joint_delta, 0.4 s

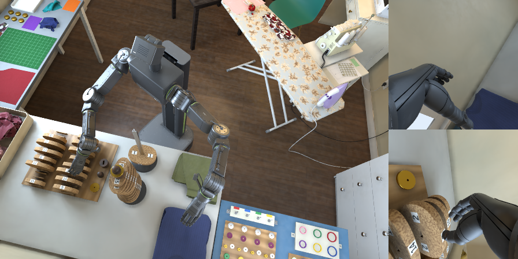R joints 67 7 -68 62 21 -61 4, 709 -23 173, 41 -46 -79, 75 66 0, 27, tips 12 20 105, 18 59 105, 3 59 105, -11 60 102, -23 61 92. L joints 144 78 -119 59 102 -68 -19, 504 629 449, 21 1 -98, -98 -5 -21, 81, tips 13 10 103, 18 -89 104, 3 -90 105, -11 -90 102, -24 -88 86. Torso joints 760. Base. Camera 640 651 1569, -37 -21 -90, -64 77 8

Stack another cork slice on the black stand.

R518446543389488503580501t500500500i500500500m500500500r500500500 L501500500501500500500500 B500500500
